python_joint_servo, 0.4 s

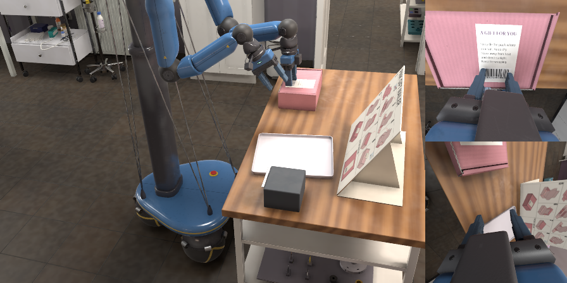R joints -6 -7 130 -4 -89 -84, 484 -187 170, 56 -1 -83, 83 -1 56, 60. L joints -27 19 89 -2 -104 16, 511 3 85, 7 -1 -100, -19 -98 -1, 46. Torso joints 763. Base. Camera 738 -1763 990, -26 79 -56, 96 27 -8
right.servo_j([-0.107, -0.116, 2.265, -0.068, -1.558, -1.468])
right.gripper.move(0.060)
left.servo_j([-0.470, 0.331, 1.550, -0.027, -1.816, 0.272])
left.gripper.move(0.046)
torso.move(0.763)
base.move(0.000, 0.000, 0.000)

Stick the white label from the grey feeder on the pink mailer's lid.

right.servo_j([-0.108, -0.116, 2.269, -0.069, -1.562, -1.467])
left.servo_j([-0.448, 0.316, 1.679, -0.058, -1.882, 0.186])
left.gripper.move(0.060)
